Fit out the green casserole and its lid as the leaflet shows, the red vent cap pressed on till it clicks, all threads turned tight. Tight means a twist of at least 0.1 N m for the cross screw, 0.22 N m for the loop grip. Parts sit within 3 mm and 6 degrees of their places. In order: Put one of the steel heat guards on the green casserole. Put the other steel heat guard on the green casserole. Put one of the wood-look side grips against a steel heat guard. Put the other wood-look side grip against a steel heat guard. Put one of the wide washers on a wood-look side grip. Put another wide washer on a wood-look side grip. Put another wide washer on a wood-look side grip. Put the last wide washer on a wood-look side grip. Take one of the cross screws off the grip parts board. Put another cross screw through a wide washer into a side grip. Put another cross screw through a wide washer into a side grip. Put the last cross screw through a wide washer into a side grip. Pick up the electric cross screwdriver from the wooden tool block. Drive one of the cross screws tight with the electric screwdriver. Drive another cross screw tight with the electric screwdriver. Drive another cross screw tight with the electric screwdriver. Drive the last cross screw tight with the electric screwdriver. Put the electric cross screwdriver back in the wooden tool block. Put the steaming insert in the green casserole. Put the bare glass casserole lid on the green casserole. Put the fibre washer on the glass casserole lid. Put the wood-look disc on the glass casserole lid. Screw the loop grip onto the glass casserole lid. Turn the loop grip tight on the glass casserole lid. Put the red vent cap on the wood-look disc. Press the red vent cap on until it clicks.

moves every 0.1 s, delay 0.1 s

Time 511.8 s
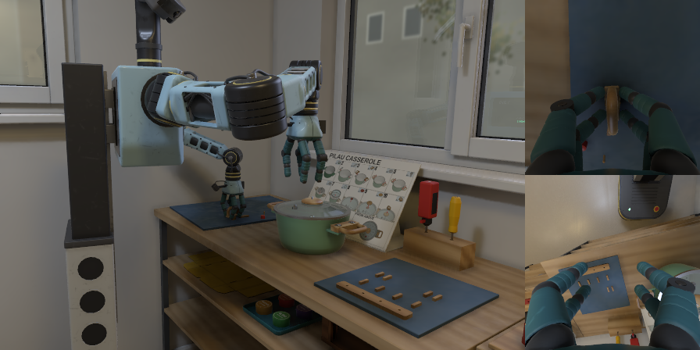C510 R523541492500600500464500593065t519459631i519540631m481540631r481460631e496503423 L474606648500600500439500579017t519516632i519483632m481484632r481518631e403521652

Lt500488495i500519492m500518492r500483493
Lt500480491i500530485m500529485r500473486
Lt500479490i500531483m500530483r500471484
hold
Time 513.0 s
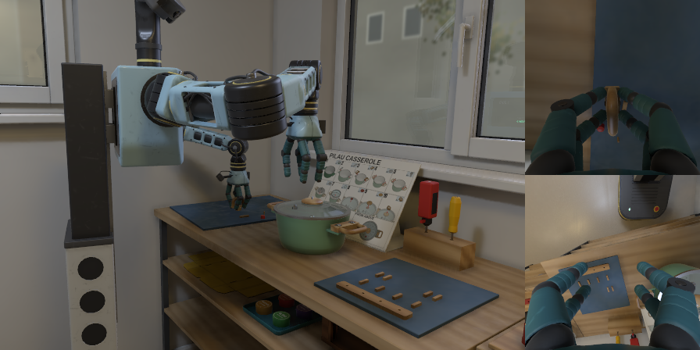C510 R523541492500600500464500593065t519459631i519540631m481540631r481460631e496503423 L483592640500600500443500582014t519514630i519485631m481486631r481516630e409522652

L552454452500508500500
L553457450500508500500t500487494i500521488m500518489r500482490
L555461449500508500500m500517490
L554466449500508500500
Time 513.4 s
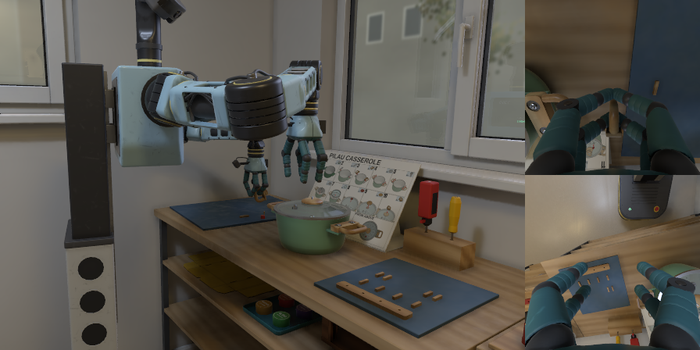C510 R523541492500600500464500593065t519459631i519540631m481540631r481460631e496503423 L500579624500600500450500587000t519506627i519496627m481498626r481506627e427527647

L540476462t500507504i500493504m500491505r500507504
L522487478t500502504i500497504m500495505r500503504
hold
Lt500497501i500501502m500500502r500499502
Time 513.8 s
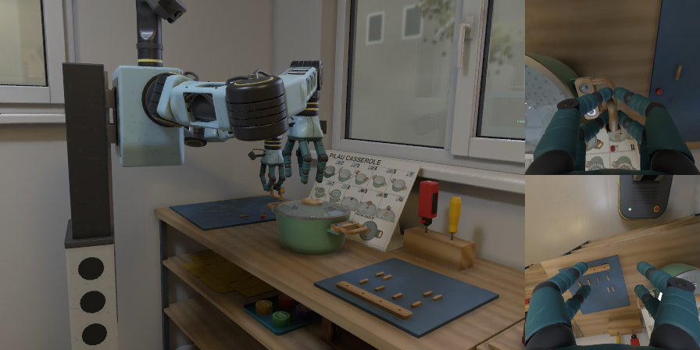C510 R523541492500600500464500593065t519459631i519540631m481540631r481460631e496503422 L510573614499600500455499589000t519509631i519492630m481492630r481510631e439528642

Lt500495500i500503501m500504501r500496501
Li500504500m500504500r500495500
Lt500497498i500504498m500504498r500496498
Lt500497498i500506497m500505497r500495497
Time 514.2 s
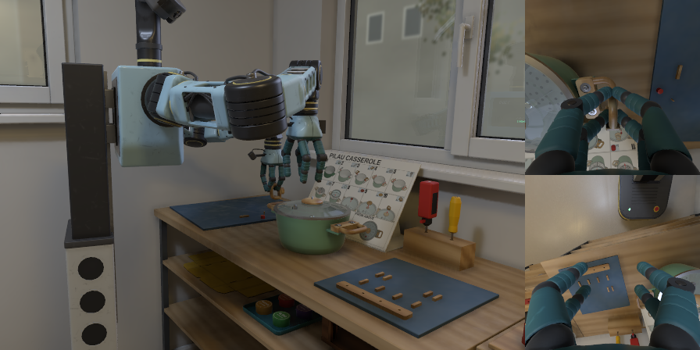C510 R523541492500600500464500593065t519459631i519540631m481540631r481460631e496503422 L510573614500600500455500589000t519506632i519493632m481493632r481508632e439528642

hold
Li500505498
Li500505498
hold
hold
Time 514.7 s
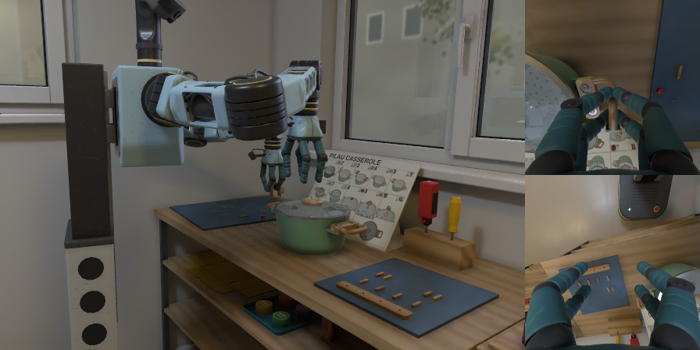C510 R523541492500600500464500593065t519459631i519540631m481540631r481460631e496503422 L510573615500600500455500589000t519506631i519493631m481494631r481508631e439528642

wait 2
Li500504498
hold
L496499502
L491499507
L485499513
L479500519
L474500524t500498499
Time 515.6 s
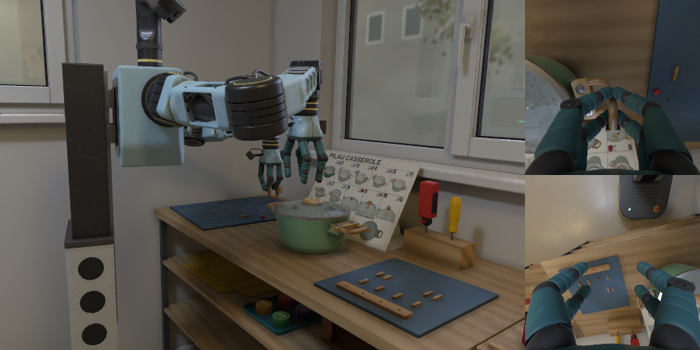C510 R523541492500600500464500593065t519459631i519540631m481540631r481460631e496503422 L506573618500600500455500589000t519506631i519493631m481494631r481508631e435528644

L471500527
L469499529i500504498
L468499529r500496498
L468499529
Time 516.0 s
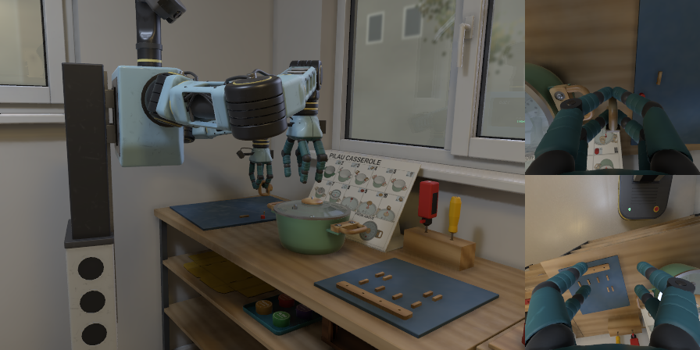C510 R523541492500600500464500593065t519459631i519540631m481540631r481460631e496503422 L497573627500600500455500589000t519506631i519494631m481494631r481508631e424525649

L468500529
L468500529
L468500529
L468502529
